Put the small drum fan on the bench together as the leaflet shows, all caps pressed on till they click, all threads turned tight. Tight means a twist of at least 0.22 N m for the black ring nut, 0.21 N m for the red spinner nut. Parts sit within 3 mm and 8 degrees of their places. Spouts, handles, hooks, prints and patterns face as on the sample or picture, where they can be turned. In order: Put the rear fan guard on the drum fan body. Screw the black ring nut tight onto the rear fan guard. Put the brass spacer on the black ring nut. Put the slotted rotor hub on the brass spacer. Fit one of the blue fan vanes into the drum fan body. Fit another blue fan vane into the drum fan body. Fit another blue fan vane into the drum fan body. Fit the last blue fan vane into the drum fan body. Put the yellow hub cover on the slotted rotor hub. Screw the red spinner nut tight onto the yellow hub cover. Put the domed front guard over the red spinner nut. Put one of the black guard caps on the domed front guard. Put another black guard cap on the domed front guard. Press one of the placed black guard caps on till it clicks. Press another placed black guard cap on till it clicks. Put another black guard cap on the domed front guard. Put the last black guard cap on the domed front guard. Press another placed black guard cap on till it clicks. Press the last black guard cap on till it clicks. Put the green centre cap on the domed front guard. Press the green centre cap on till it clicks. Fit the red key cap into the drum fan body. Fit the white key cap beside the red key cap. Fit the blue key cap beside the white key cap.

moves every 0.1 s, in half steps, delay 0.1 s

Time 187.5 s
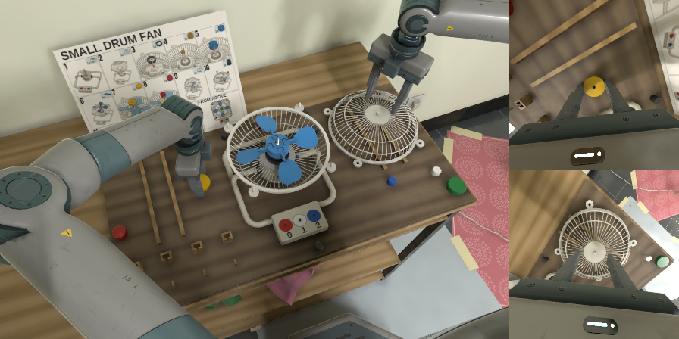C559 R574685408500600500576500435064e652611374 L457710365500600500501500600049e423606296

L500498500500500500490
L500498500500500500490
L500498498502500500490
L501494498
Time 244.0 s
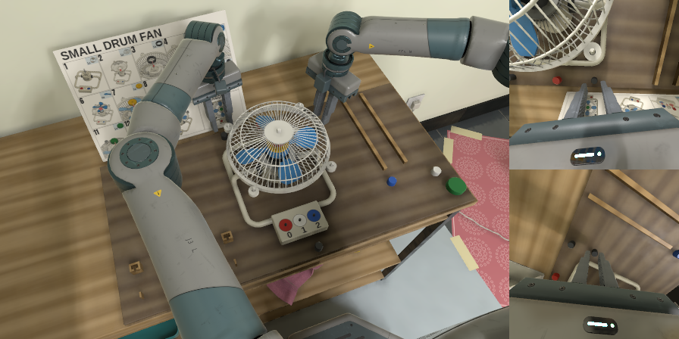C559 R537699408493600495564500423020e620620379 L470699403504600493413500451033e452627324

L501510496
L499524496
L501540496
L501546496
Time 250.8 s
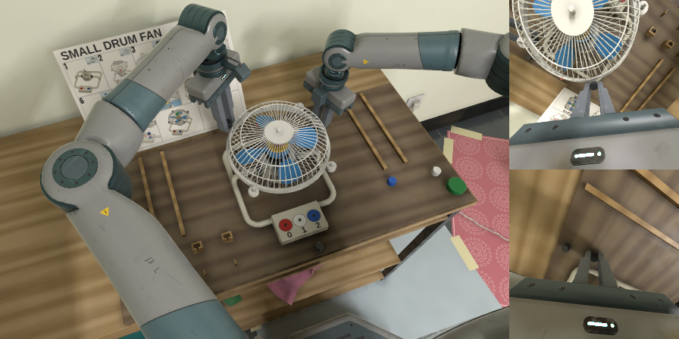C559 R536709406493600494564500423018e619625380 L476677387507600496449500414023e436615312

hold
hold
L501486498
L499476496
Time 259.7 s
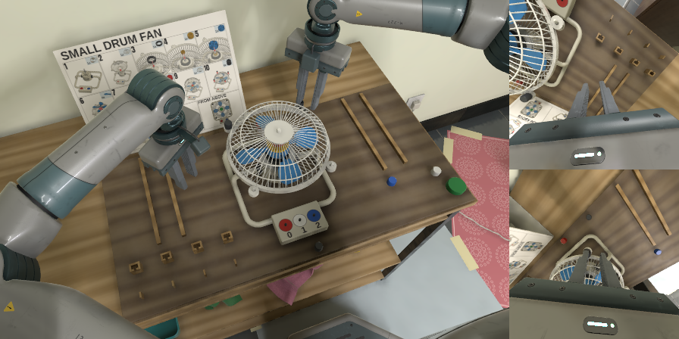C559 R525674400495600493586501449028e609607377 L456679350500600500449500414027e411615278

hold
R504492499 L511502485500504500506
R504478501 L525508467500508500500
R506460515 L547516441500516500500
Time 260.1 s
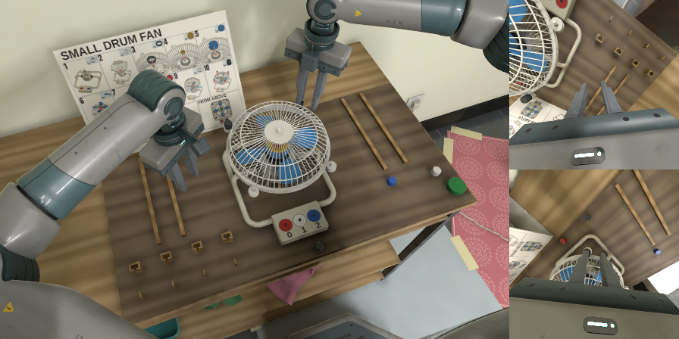C559 R525674400495600493586500449028e609607377 L457679349500600500448500415033e410615278

R507456529502500500500 L567524421500524500500e492506485
R510502547506500499500 L590530407500530500500
R511560559507500496500 L611534406500534500500
R511606567507500496500 L625538413500536500500
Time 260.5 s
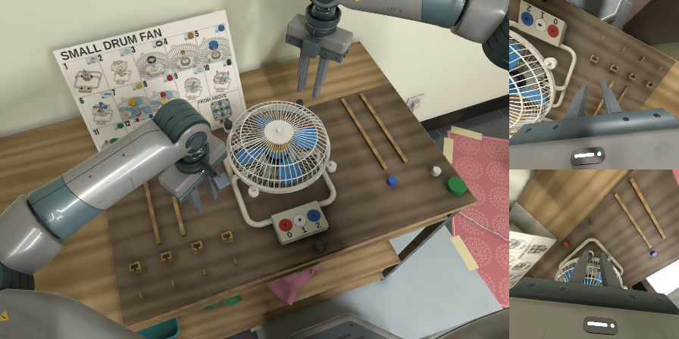C559 R526670406496600494586500449028e608605377 L469683336500600501436500423033e409616275

R510620565507500496500 L635540423500538500500
R508614558507500496500 L642538433498538499500
R509600545507500496500 L646538443498536499500
R506574533 L650536458498536499500e589520626
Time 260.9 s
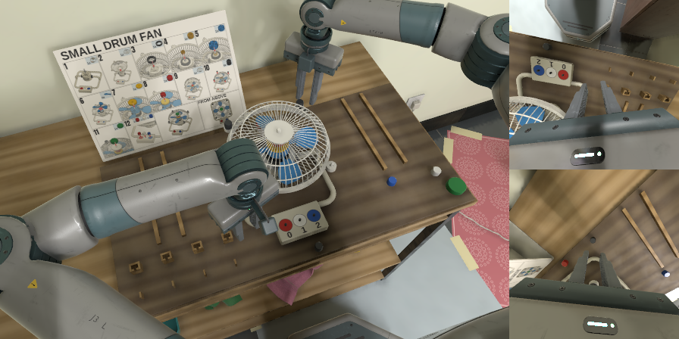C559 R527690417499600497586500449028e603616378 L492690323499600501421500439033e414619286

R504552524506500499500 L653538470500536498500
R503526514 L647534486500534500500
L633532497500532500500
R502500500 L602524505500524500500
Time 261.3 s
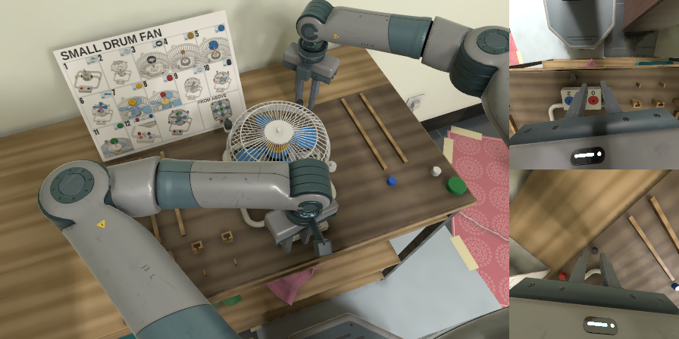C559 R527700422500600500586500449028e600622378 L518697319499600500410499457033e432623309

L572516507500516498500
L538508503500508498500
L517502502
hold
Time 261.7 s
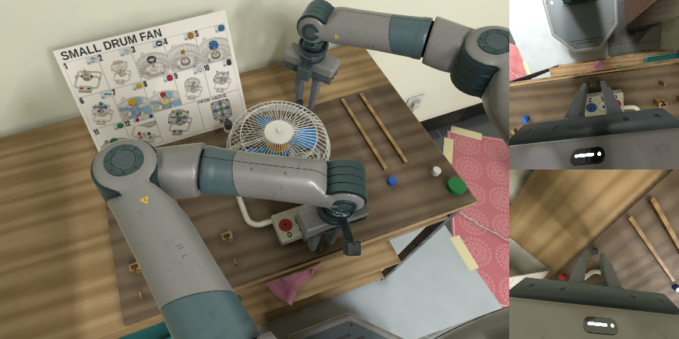C559 R527700422500600500586500449028e600622378 L530700321499600500406499466033e446626321

hold
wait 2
L500512498
L500524500
L500538500
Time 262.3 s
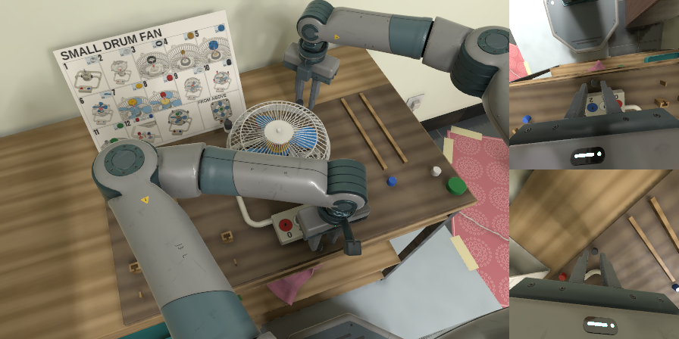C559 R527700422500600500586500449028e600622378 L530700321500600500406500467033e446627321

L500544500
L500542500
L500534498
L501520498
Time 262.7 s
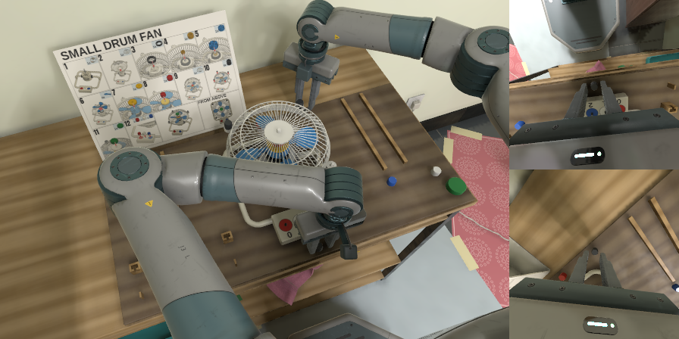C559 R527700422500600500586500449028e600622378 L530707322500600500406500466033e446632321

hold
hold
hold
R501510496500500500505 L500498498500502500467
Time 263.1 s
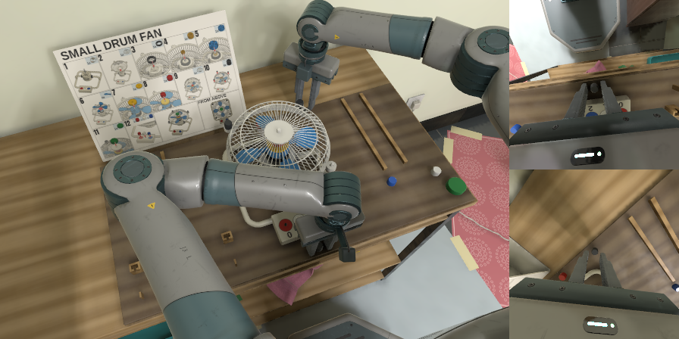C559 R527700422500600500586500449028e600622378 L530710321500600500406500466033e446634320

R500524494
R502538491
R500544494 L501496498
R501540496 L501484498
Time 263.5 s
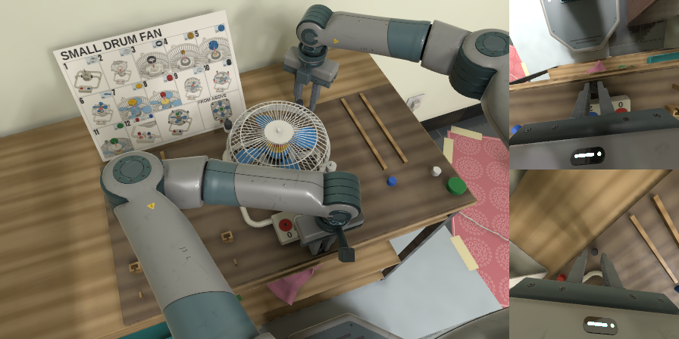C559 R527703421500600500586500449033e600624378 L530710321500600500406500467017e446634320

R501532498 L500466498
R501520498 L487440507502506500500
R501508498 L473416515500514500500
L453398526500526500500
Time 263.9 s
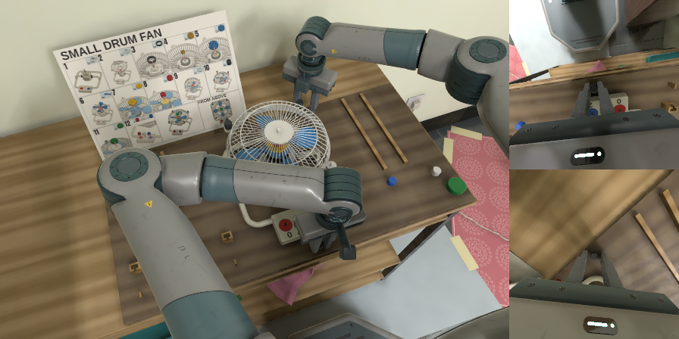C559 R528710421500600500586500449033e600627378 L529705322500600500405500468017e446631320

L436388534500536500500
L424386542500544500500
L419390545500546500500
L414398551500550500500
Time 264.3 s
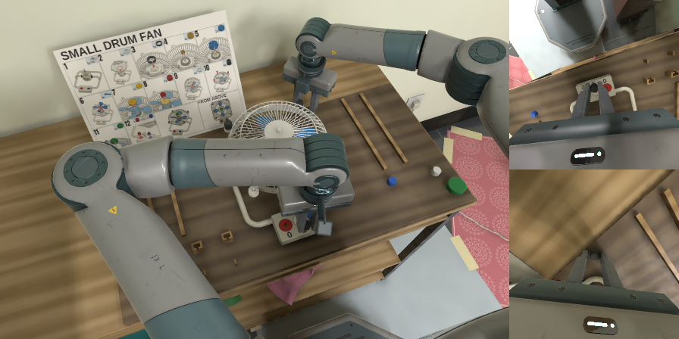C559 R528710421500600500586500449033e600628378 L519687327500600501401500487017e436617312

L408410554500552502500
L406436554500552502500
L410466551500548502500
L428494541500536502500e471508466
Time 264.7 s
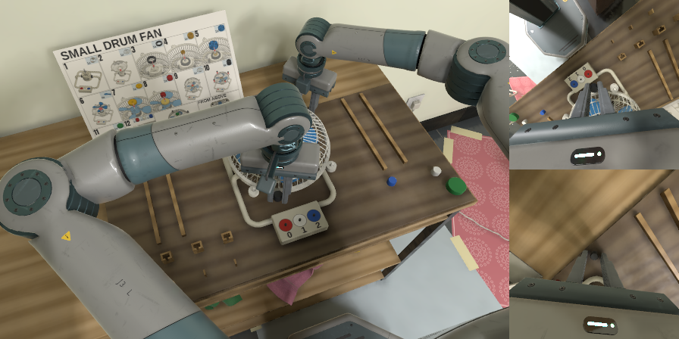C559 R527710421500600500586500449033e600628378 L503671336501600500402501518017e426610301

L450512529500524502500e480512478
L475512515e492512492
L491506504500506502500e498508499
hold
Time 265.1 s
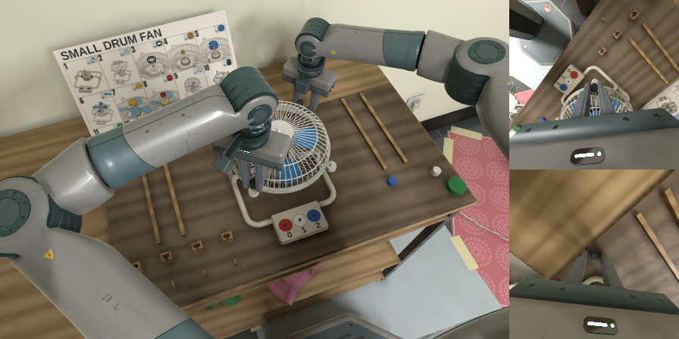C559 R527710421500600500586500449033e600628378 L492671342500600500406500534017e422611296

hold
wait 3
L504498499
hold
R503498497 L504498499
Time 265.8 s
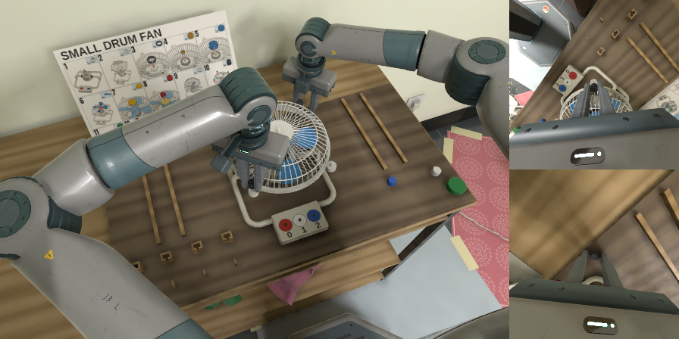C559 R527710421500600500586500449033e600628378 L492671342500600500406500535017e422611296

hold
hold
R502498500
hold
R501498498500500500467 L502502500
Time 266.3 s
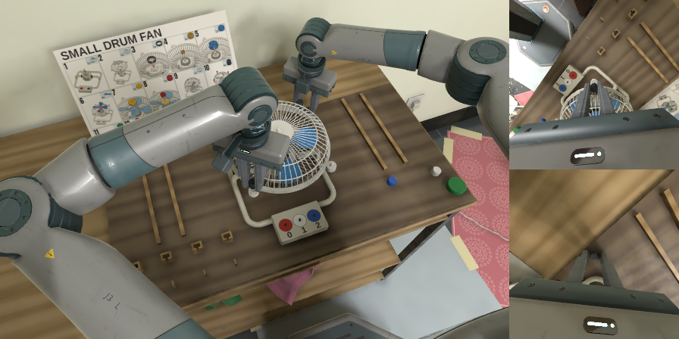C559 R528710421500600500586500449033e600628378 L492671343500600500406500535017e422611296

R501498498 L502506501
L502514501
L502520500502500500500
L503526497
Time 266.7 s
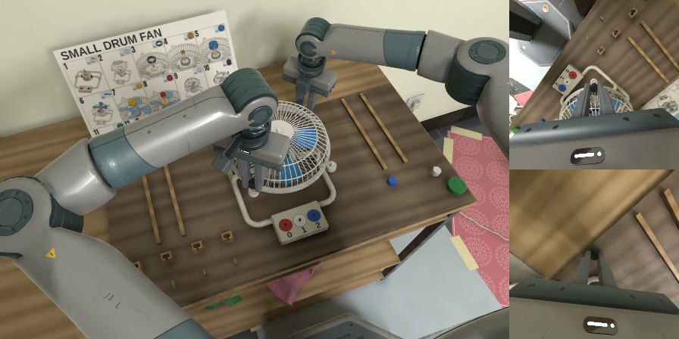C559 R528710421500600500586500449018e600628378 L492673343500600500406500535017e422612297

L501526498
L502520500
L502510500
hold
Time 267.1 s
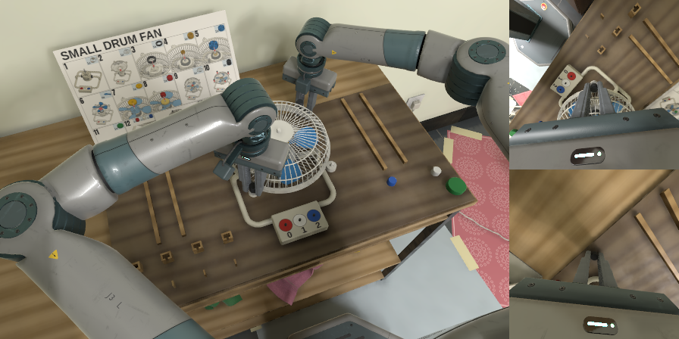C559 R528710421500600500586500449018e600628378 L492677343500600501406500535017e422615297

hold
L504500499500500500510
hold
L502498500
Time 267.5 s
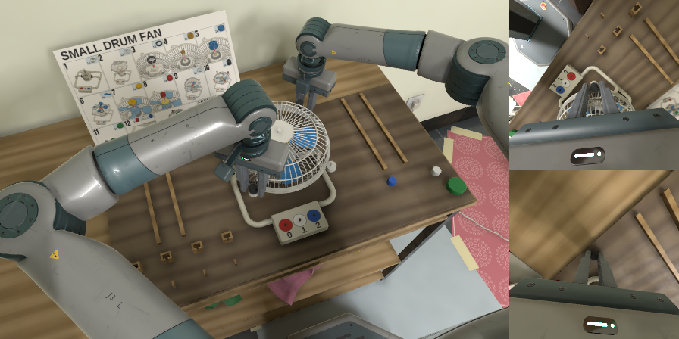C559 R528710421500600500586500449018e600628378 L493678343500600501406500535027e422615297

hold
L501494498
L501486498
L500476498
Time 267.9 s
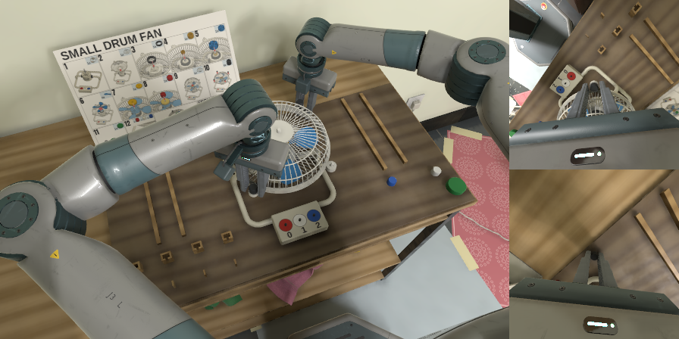C559 R528710421500600500586500449018e600628378 L493677343500600501406500535027e422615297

L492470502
L483472504
L477484508
L477500508
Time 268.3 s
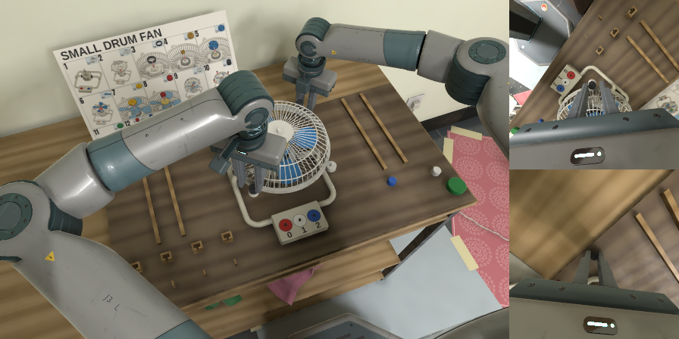C559 R528710421500600500586500449018e600628378 L491673344500600501406500535027e421613296

L487508505
L494510501
L500506500
hold
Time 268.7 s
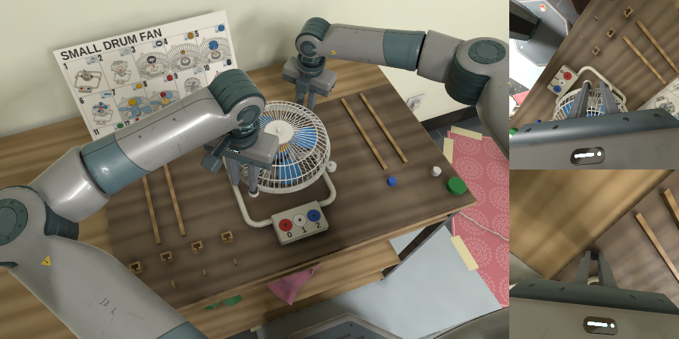C559 R528710421500600500586500449018e600628378 L488674345500600501406500535028e420614294

hold
hold
L500510498
L499516496
L499524494
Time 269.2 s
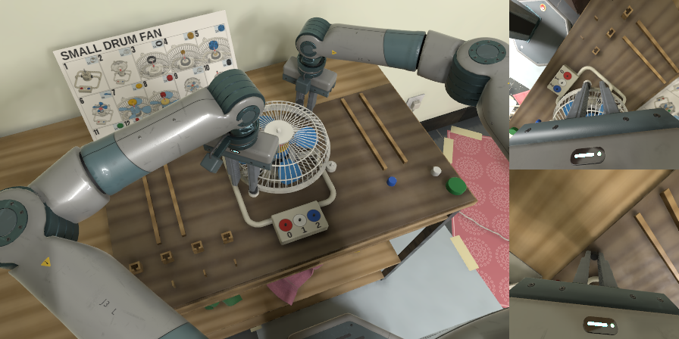C559 R528710421500600500586500449018e600628378 L488674345501600501406500535028e420614294

L498528492
L496536493
L496540491
L496542491
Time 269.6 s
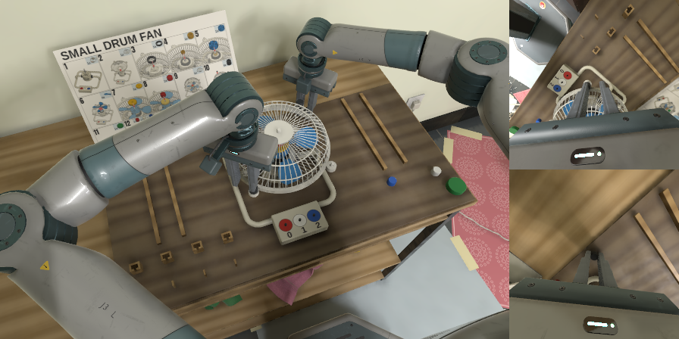C559 R528710421500600500586500449018e600628378 L488674345502600502406501535027e419615293

L496540491
L496532493
L499522494
L499512496
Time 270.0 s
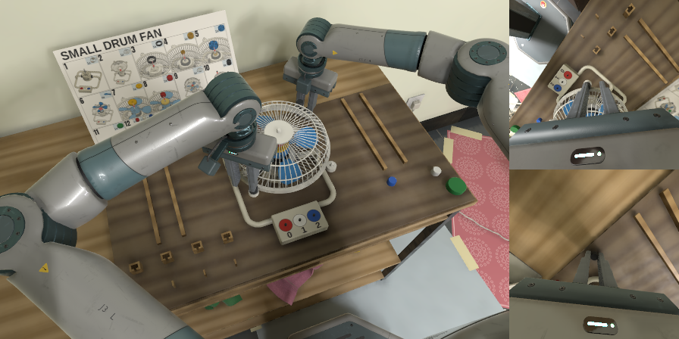C559 R528710421500600500586500449018e600628378 L488674345503600502406502535027e419616293

L501504498
hold
L501504498
R501498498
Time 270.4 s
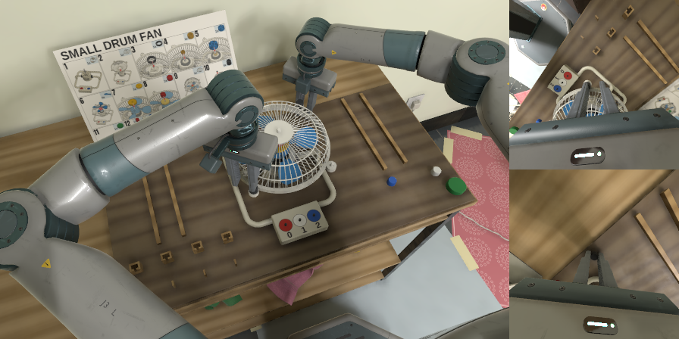C559 R528710421500600500586500449018e600628378 L488674345501600501406501535028e420615294

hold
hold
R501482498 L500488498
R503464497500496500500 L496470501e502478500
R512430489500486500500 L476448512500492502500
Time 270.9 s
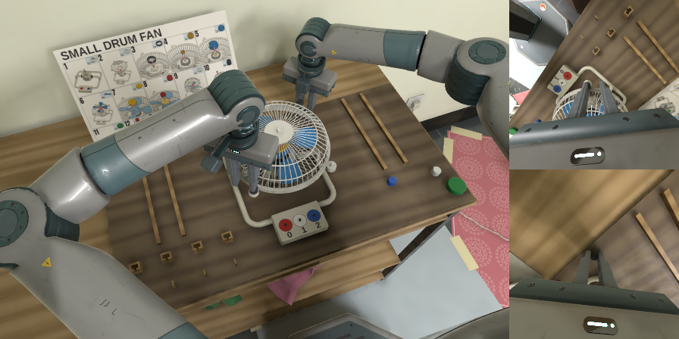C559 R528710421500600500586500449018e600628378 L488674345500600501406500535027e420615294

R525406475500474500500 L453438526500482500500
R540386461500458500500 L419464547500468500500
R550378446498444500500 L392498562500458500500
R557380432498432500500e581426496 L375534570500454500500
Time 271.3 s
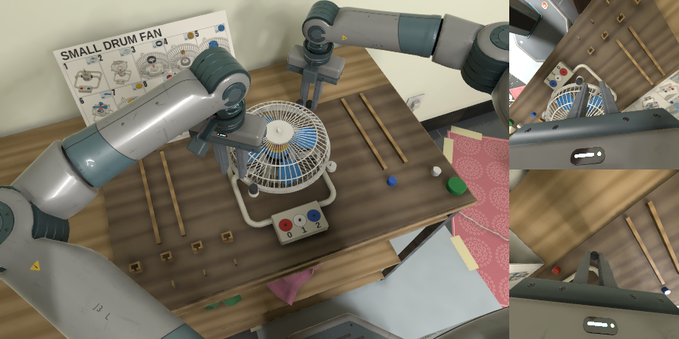C559 R531695418500600501592500461018e607619378 L481665349500600501404500527027e419610291

R562390418498426499500e585434493 L374548573500452500500e488528486
R563410398498422499500e586450491 L383552568500456502500
R564432379498420499500e584464489 L394548562500460502500
R559460366498420499500 L419540547502468501500
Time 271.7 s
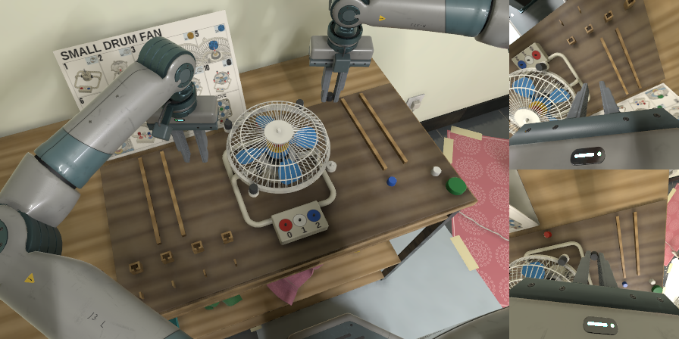C559 R542674402500600501600500509018e627605377 L456673362501600499400501496027e416615288

R547480358498420499500 L442528533502478501500
R519494353498418499500 L469514518503488503500
R490500354498416499500
R457502371498420499500
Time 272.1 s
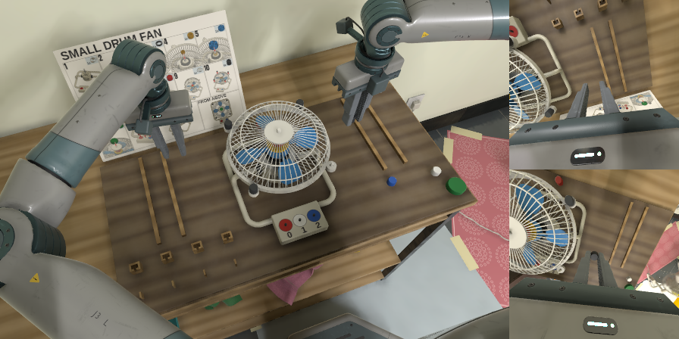C559 R550671382500600501587500549018e635603376 L447678368501600500401501483027e416617288

R438504392498430499500
R435502423498446500500
R449502451498464500500e437500503
R471500474
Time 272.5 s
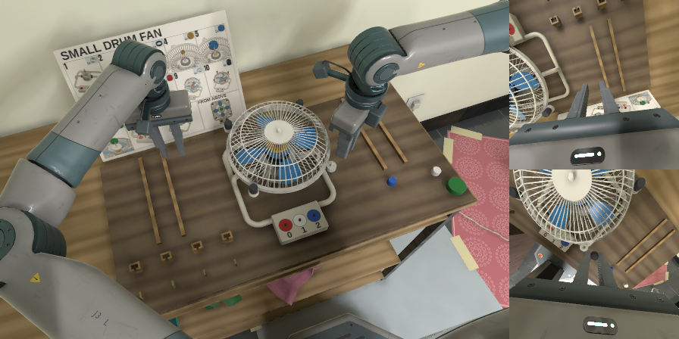C559 R541671362500600501558499582018e624603377 L446678368500600500402500483027e416617288

R489500488498492500500
hold
hold
R502498500
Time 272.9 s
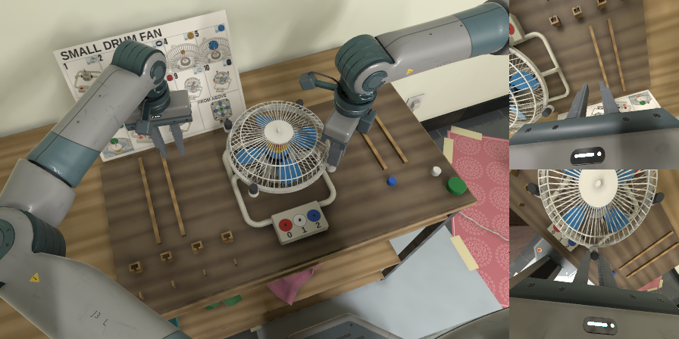C559 R537671359500600500551500586018e620603377 L446678368500600501402500483027e416617288

hold
R501504498
R501510496
R501520496
R501524498
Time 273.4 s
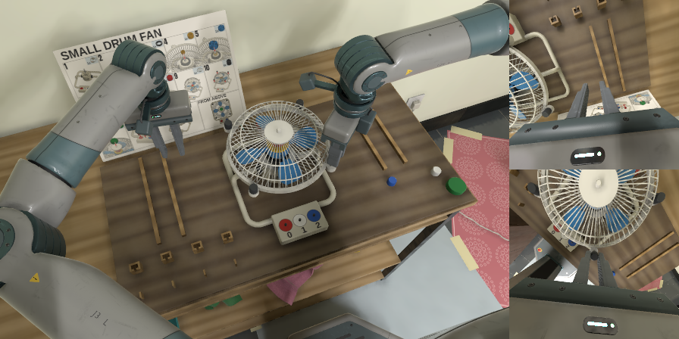C559 R537672359500600500551500586018e620603377 L446678368500600501402500483027e416617288

R502526500
R502524500500500502500
R501516498
hold
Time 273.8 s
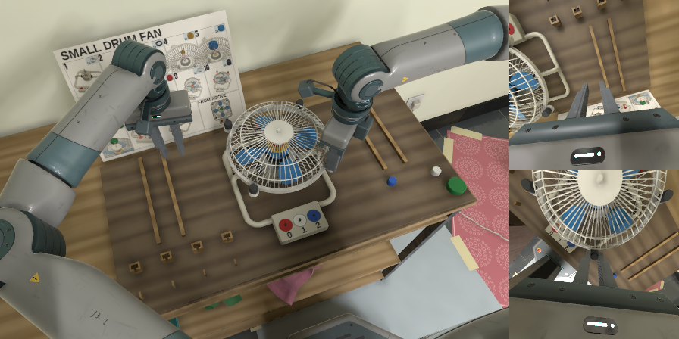C559 R537676358500600500551500586018e620606378 L446678368500600501402500483027e416617288

hold
hold
R502500500500500500510
R502500500500500500509
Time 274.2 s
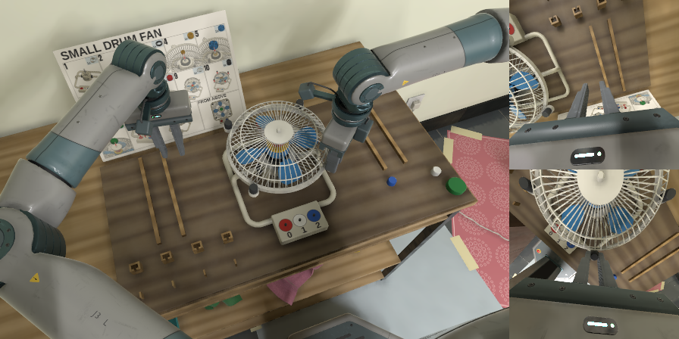C559 R537677358500600500551500586019e620606378 L446678368500600501402500483027e416617288

R502498500
hold
R501490498
R503480497
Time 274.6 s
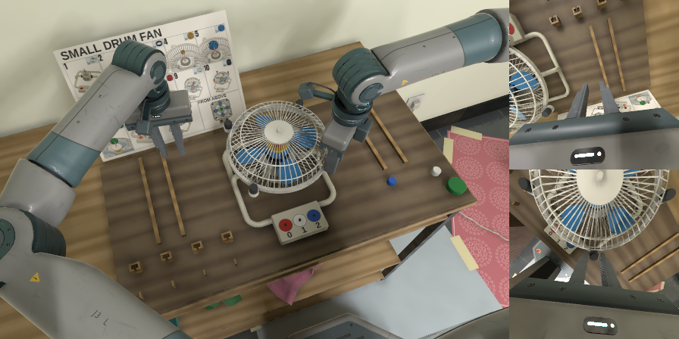C559 R537678359500600500551500586027e620607378 L446678368500600501402500483027e416617288

R505472503
R511470512
R515480519
R517494520
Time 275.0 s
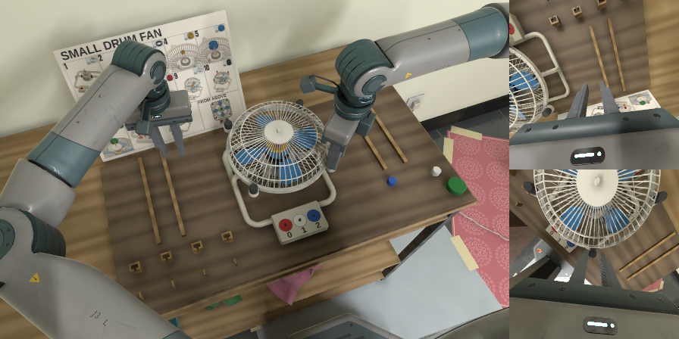C559 R538673360499600500551500586027e621605378 L446678368500600501402500483027e416617288

R515506517
R509510510
R503508503
hold
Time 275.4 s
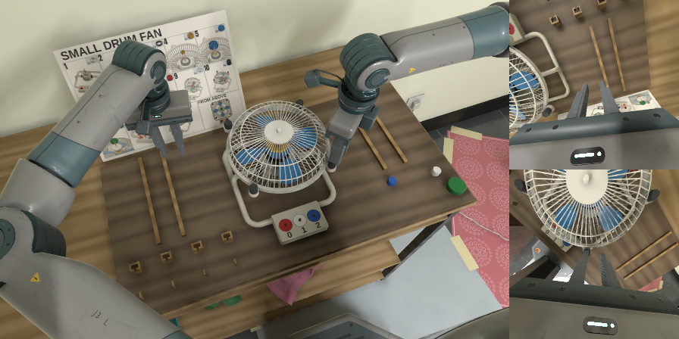C559 R539674363499600500551500586027e623605378 L446678368500600501402500483027e416617288

R501504498
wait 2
R503510497
R505516497
R505524497
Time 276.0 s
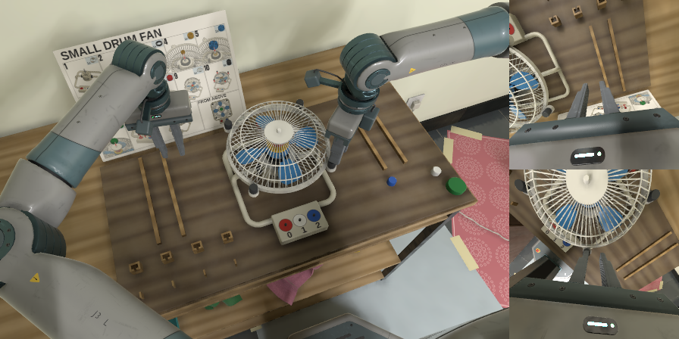C559 R539674363499600500551501586027e624605378 L446678368500600501402500483027e416617288

R508530498
R510536498
R510540498
R510542498
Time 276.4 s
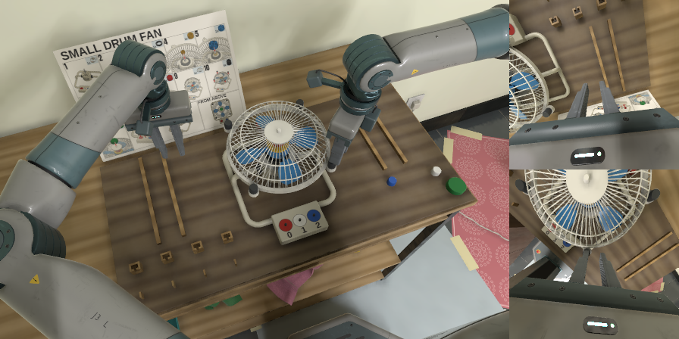C559 R540674363497600500551501586027e625606378 L446678368500600501402500483027e416617288

R510540498
R508532498
R506522499
R504512499
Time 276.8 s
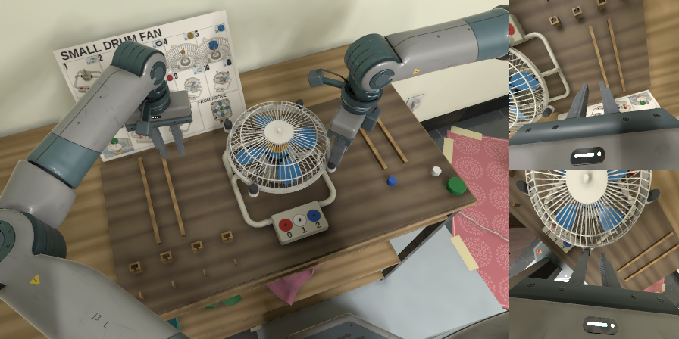C559 R540674363497600499551502586027e625607378 L446678368500600501402500483027e416617289

R502506500
R501504498
hold
hold
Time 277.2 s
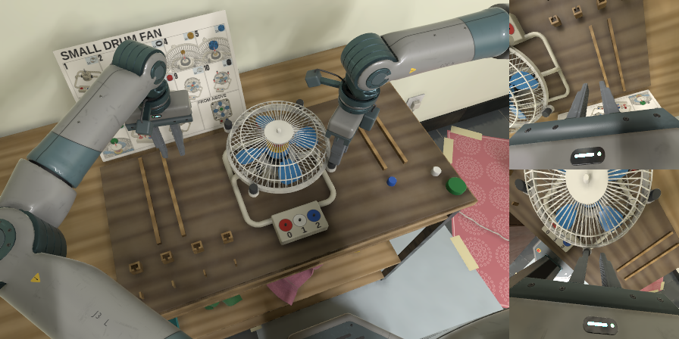C559 R539674363499600499551501586027e624606378 L446678368500600501402500483027e416617288

R502504500
hold
R502502500
R502488500
R508474498
R543472498499504496500e532482494
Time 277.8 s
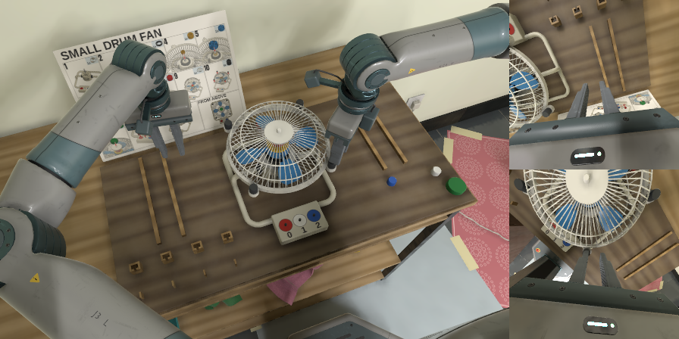C559 R540674363500600500551501586027e623606378 L446678368500600501402500483027e416617288

R583486496494506491500e564490492
R623514496491508488500e595510491
R643540495488508486500e608528487
R652558497488510484500
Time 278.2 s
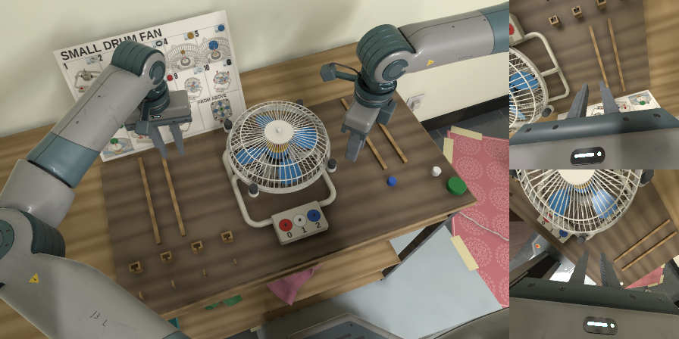C559 R551671363503600497553501585027e633604377 L446678368500600501402500483027e416617288

R652564497488510484500
R652564497487510483500
R651562495487508483500
R651562495487508483500e605542459
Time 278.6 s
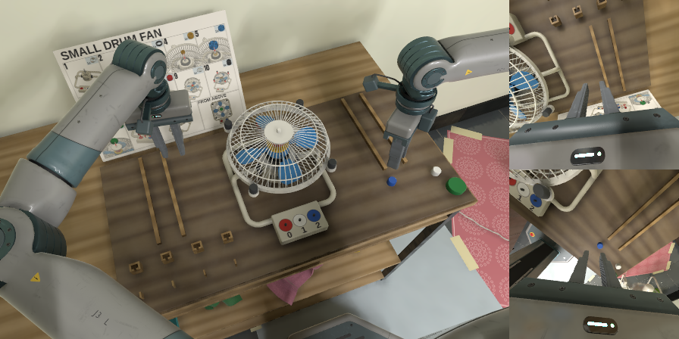C559 R577682363512599490558502581027e654611373 L446678368500600501402500483027e416617288

R649562496490508484500e601534452
R641560496490508484500
R627554495492508485500
R598540496493506487500
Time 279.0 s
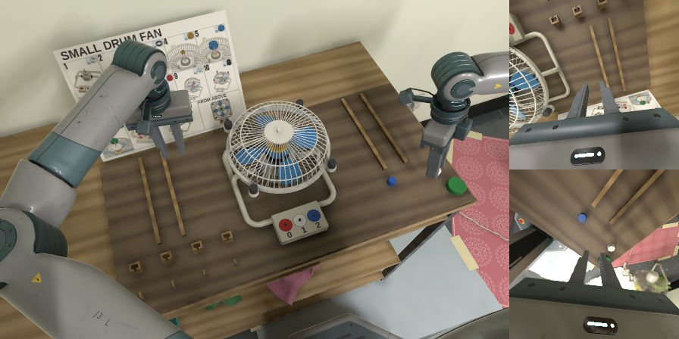C559 R603694363521596482562501578027e673618365 L446678368500600501402500483027e416618288

R569528497496504491500
R537514499
hold
hold
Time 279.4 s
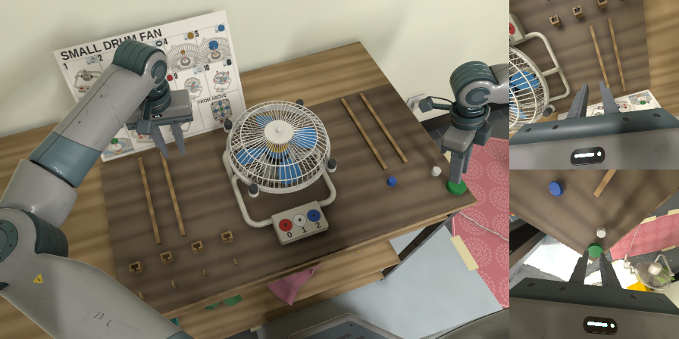C559 R618700363525594478565500576027e682622360 L446678368500600501402500483027e416618288

hold
hold
R501498498
R501498498500500500533
